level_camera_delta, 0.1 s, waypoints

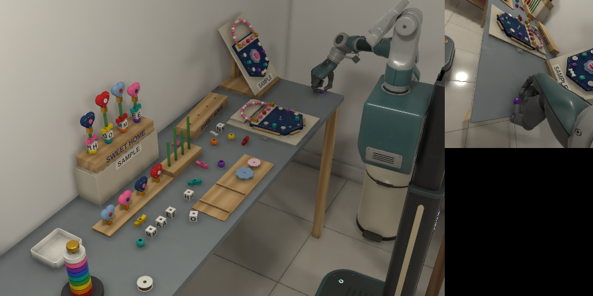R 420 1150 2068, -1 100 0, -88 -1 -48, 11, tips 18 28 106, 18 66 108, 7 43 74, -10 40 66, -22 39 59. Base. Camera 1155, 0 57 82, 100 0 0

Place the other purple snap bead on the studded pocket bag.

R501505501500498500501t500500499i500500500m500500500r500501499l500500500 B500500500
